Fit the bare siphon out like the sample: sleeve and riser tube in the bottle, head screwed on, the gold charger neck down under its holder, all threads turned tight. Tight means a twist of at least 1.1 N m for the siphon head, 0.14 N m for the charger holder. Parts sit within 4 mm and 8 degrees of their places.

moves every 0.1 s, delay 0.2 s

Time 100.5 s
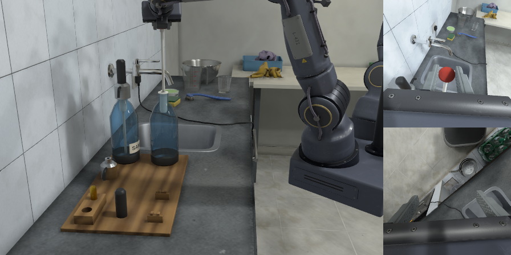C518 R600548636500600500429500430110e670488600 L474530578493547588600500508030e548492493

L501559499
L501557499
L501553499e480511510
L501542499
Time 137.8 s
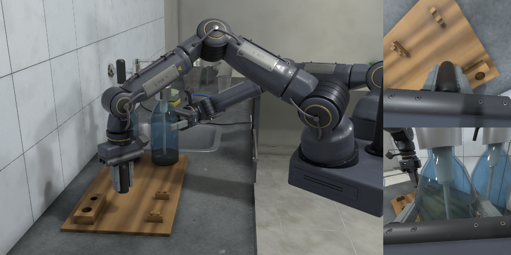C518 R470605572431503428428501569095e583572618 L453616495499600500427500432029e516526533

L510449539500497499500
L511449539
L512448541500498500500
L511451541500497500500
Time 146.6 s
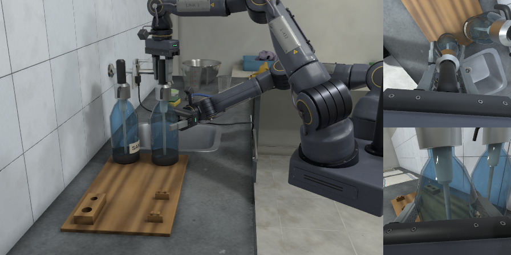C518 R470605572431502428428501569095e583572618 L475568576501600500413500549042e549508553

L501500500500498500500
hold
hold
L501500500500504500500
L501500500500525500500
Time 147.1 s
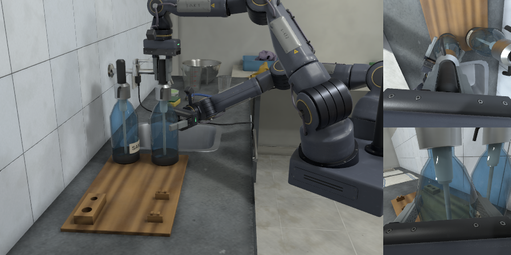C518 R470605572431502428428501569095e583572618 L474568576501600500407500537029e549508553

L501500499500547500500e496497492
L501500499501559500500
L501500500500561500500
L501500500500561500500
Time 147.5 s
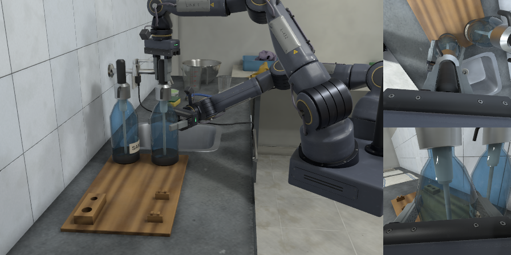C518 R470605572431502428428500569095e583572618 L474568576501600500433500574029e548506550

L501500499500561500500e494496490
L502500499500563500500
L501500499500563500500
L501500499500563500500
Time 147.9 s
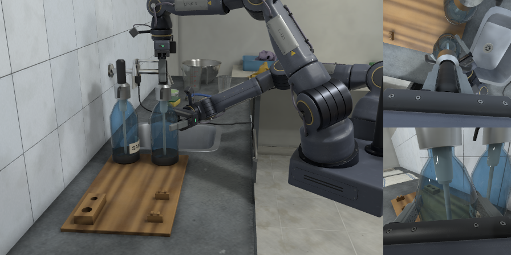C518 R470605572431502428428500569095e583572618 L474568576501600500504500600029e546505546

L501500499500561500500e494499491
L501500499500561500500
L501500499500562500500
L501500499500562500500
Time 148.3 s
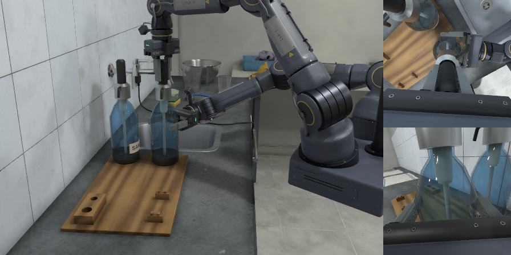C518 R470605572431503428428500569095e583572618 L474568576500600500586500550029e544503540

L501500499500561500500
L501500499500561500500e494499492
L501500499500561500500
L501500499500561500500
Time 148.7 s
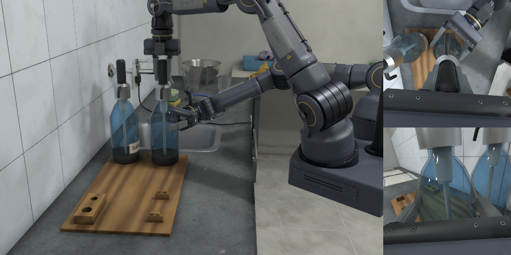C518 R470605572431502428428501569095e583572618 L475568576500600500597500474029e541502536

L501500499500562500500
L501500499500562500500
L500500499500557500500
L500500499500537500500
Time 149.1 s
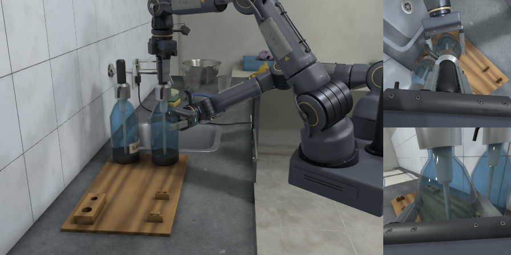C518 R470605572431502428428501569095e583572618 L475568576500600500530500405029e538501530

L501500499500515500500
hold
hold
L500500500500499500513
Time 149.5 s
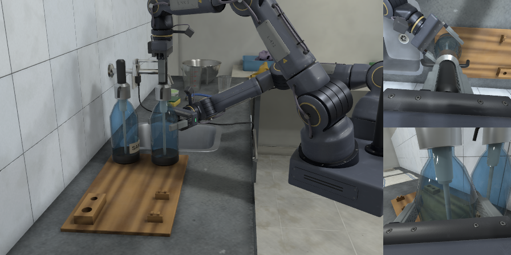C518 R470605572431503428428501569095e583572618 L475568576500600500486500401029e537501528

hold
hold
hold
hold
hold
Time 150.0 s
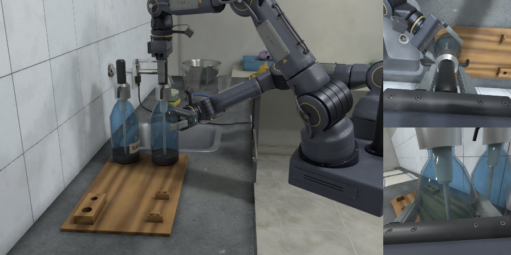C518 R470605572431502428428501569095e583572618 L474569576500600500487500401042e537502528

L502499500500496500500
L502499500500475500500e505500508
L502499500500453500500
L501499500500441500500
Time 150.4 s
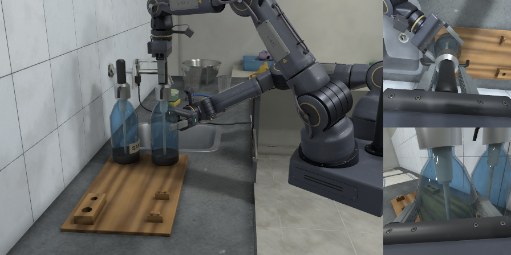C518 R470605572431502428428501569095e583572618 L474568576500600500501500400042e538501529

L500499500500439500500
L501499500500437500500
L501500500500438500500e506502514
L501500500500439500500
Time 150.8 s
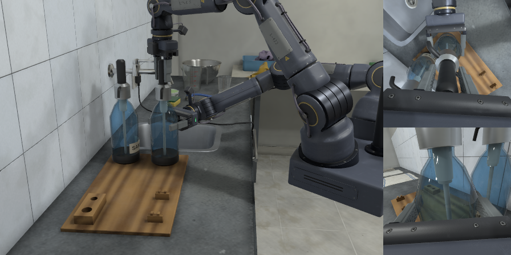C518 R470605572431502428428501569095e583572618 L474568576500600500577500436042e540501533

L501499500500439500500
L501499499500437499500
L501499499500437499500e505505515
L501499499499439500500
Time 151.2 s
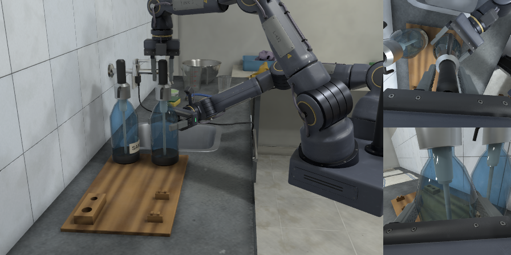C518 R470605572431502428428501569095e583572618 L474568576500600500598500520042e543502538

L502499500499439500500
L502500500500438500500
L501500499500438500500
L501500499500438500500e505507515
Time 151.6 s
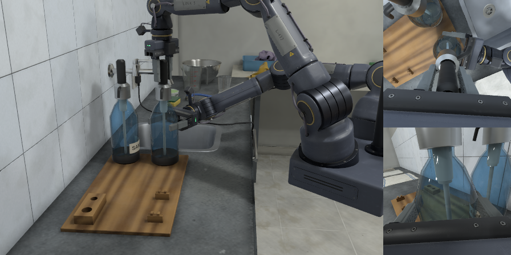C518 R470605572431502428428501569095e583572618 L474568576501600500556500583042e545503542

L501499500500438500500
L502500500500439500500
L501499500500438500500
L501499499500439500500e504508514
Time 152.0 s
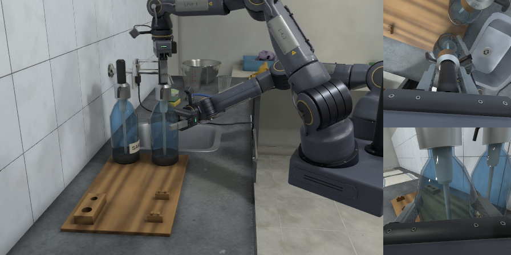C518 R470605572431502428428501569095e583572618 L474568576501600500470500595042e547505548

L501499500500443500479
L501500500500463500500
hold
hold
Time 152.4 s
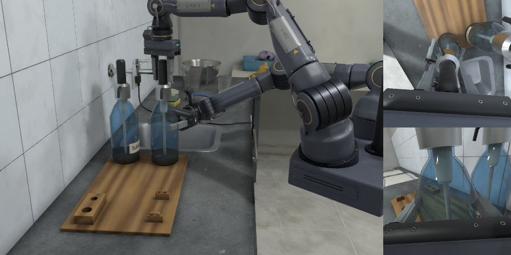C518 R470605572431502428428501569095e583572618 L475568576501600500410501543042e549508553

L501499499500500500500
hold
L501499499500504500500
L501499499500525500490
L501499499500548500500
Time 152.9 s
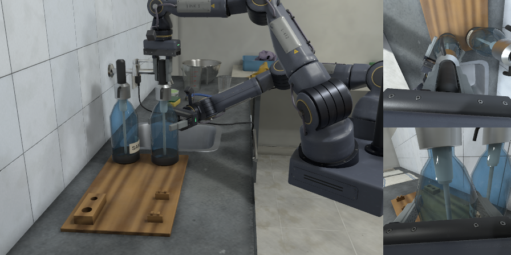C518 R470605572431502428428501569095e583572618 L474568576501600501407500538029e549508553

L501499500500559500500e494496490
L501499500500561500500
L501499500500562500500
L501499499501561500500
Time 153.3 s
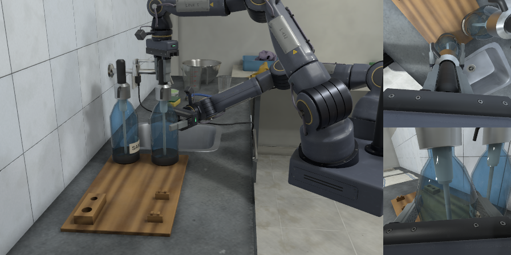C518 R470605572431502428428501569095e583572618 L474569576501600500451500587029e548506549

L501499499500561500500e494497490
L501499499500562500500
L501499500500561500500
L501499499500563500500
